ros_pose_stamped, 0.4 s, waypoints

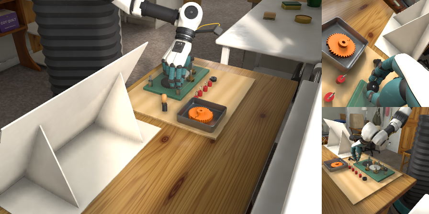R 396 -552 63, 0 0 -100, -49 -87 0, 16, tips 15 32 123, 24 62 125, 7 64 125, -10 40 59, -21 40 53. Base. Camera 305 -1421 550, 3 83 -56, 100 -3 1
pose: {position: {x: 0.3961, y: -0.5522, z: 0.0626}, orientation: {x: 0.967, y: -0.255, z: 0.000, w: 0.000}}
gripper: {position: 0.0164}
thumb: {thumb_x: 0.0154, thumb_y: 0.0320, thumb_z: 0.1234}
index: {index_x: 0.0237, index_y: 0.0624, index_z: 0.1249}
middle: {middle_x: 0.0067, middle_y: 0.0644, middle_z: 0.1249}
ring: {ring_x: -0.0099, ring_y: 0.0398, ring_z: 0.0590}
little: {little_x: -0.0213, little_y: 0.0399, little_z: 0.0534}
base: {forward: 0.0000, left: 0.0000, turn_left: 0.000}

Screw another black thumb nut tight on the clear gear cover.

pose: {position: {x: 0.3957, y: -0.5523, z: 0.0625}, orientation: {x: 0.961, y: -0.275, z: 0.000, w: 0.001}}
gripper: {position: 0.0038}
thumb: {thumb_x: 0.0164, thumb_y: 0.0341, thumb_z: 0.1229}
index: {index_x: 0.0230, index_y: 0.0617, index_z: 0.1241}
middle: {middle_x: 0.0063, middle_y: 0.0613, middle_z: 0.1240}
ring: {ring_x: -0.0098, ring_y: 0.0418, ring_z: 0.0566}
little: {little_x: -0.0213, little_y: 0.0410, little_z: 0.0513}
base: {forward: 0.0000, left: -0.0001, turn_left: 0.000}
